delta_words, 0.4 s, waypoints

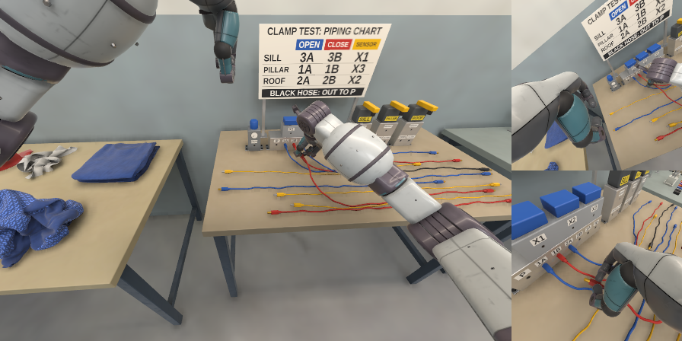R 208 469 656, -34 92 19, 89 25 39, 1, tips 25 42 133, 27 69 136, 9 56 79. L -58 101 425, 0 100 0, 7 0 -100, 13, tips 24 -34 133, 26 -81 135, 8 -55 93. Base. Head -4 40. Camera 530, 0 64 77, 100 0 0

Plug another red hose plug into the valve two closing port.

R right 74 down 17 away 40 tipnear 4 cw 16 tipleft 1 close 1t500507497i501493496m500499501 L right 0 close 1t500501500i500501500m500500500 B500500500
